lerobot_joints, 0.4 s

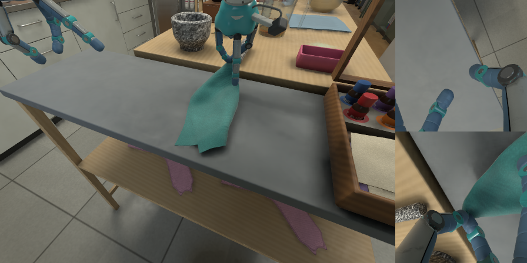R joints 81 23 -83 67 71 -74 -23, 577 -86 940, 27 -10 -96, 6 99 -8, 0, tips 0 1 120, 75 0 122, 0 8 125, -83 0 119. L joints 89 61 -95 100 -83 70 -130, 468 258 997, 0 0 -100, -100 10 0, 28, tips 0 21 123, 96 0 108, 0 -21 123, -95 0 110. Torso joints 523. Base. Head 0 46. Camera 157 0 1118, 70 0 -72, 0 -100 0
{"right_j1.pos": 81.1, "right_j2.pos": 22.8, "right_j3.pos": -83.0, "right_j4.pos": 66.7, "right_j5.pos": 70.6, "right_j6.pos": -74.3, "right_j7.pos": -23.1, "right_grip.pos": 0, "right_thumb_x.pos": 0.0, "right_thumb_y.pos": 1.0, "right_thumb_z.pos": 120.4, "right_index_x.pos": 75.3, "right_index_y.pos": 0.0, "right_index_z.pos": 122.0, "right_middle_x.pos": 0.0, "right_middle_y.pos": 8.3, "right_middle_z.pos": 124.7, "right_ring_x.pos": -83.1, "right_ring_y.pos": 0.0, "right_ring_z.pos": 118.8, "left_j1.pos": 88.6, "left_j2.pos": 60.5, "left_j3.pos": -94.7, "left_j4.pos": 100.4, "left_j5.pos": -82.7, "left_j6.pos": 70.2, "left_j7.pos": -130.3, "left_grip.pos": 22, "left_thumb_x.pos": 0.0, "left_thumb_y.pos": 20.7, "left_thumb_z.pos": 123.2, "left_index_x.pos": 96.5, "left_index_y.pos": 0.0, "left_index_z.pos": 108.2, "left_middle_x.pos": 0.0, "left_middle_y.pos": -21.0, "left_middle_z.pos": 123.2, "left_ring_x.pos": -94.7, "left_ring_y.pos": 0.0, "left_ring_z.pos": 109.9, "t1.pos": 523.1, "forward.pos": 0.0, "left.pos": 0.0, "turn_left.pos": 0.0, "pan.pos": -0.1, "tilt.pos": 45.7}

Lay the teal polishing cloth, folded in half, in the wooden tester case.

{"right_j1.pos": 81.1, "right_j2.pos": 22.8, "right_j3.pos": -83.0, "right_j4.pos": 66.7, "right_j5.pos": 70.6, "right_j6.pos": -74.3, "right_j7.pos": -23.1, "right_grip.pos": 0, "right_thumb_x.pos": 0.0, "right_thumb_y.pos": 20.7, "right_thumb_z.pos": 104.5, "right_index_x.pos": 74.8, "right_index_y.pos": 0.0, "right_index_z.pos": 122.2, "right_middle_x.pos": 0.0, "right_middle_y.pos": -28.2, "right_middle_z.pos": 91.7, "right_ring_x.pos": -84.6, "right_ring_y.pos": 0.0, "right_ring_z.pos": 117.1, "left_j1.pos": 89.3, "left_j2.pos": 54.5, "left_j3.pos": -94.2, "left_j4.pos": 103.5, "left_j5.pos": -84.6, "left_j6.pos": 70.1, "left_j7.pos": -121.4, "left_grip.pos": 23, "left_thumb_x.pos": 0.0, "left_thumb_y.pos": 21.5, "left_thumb_z.pos": 123.2, "left_index_x.pos": 95.8, "left_index_y.pos": 0.0, "left_index_z.pos": 108.0, "left_middle_x.pos": 0.0, "left_middle_y.pos": -21.3, "left_middle_z.pos": 123.2, "left_ring_x.pos": -96.4, "left_ring_y.pos": 0.0, "left_ring_z.pos": 108.3, "t1.pos": 523.1, "forward.pos": 0.0, "left.pos": 0.0, "turn_left.pos": 0.0, "pan.pos": -0.3, "tilt.pos": 45.6}
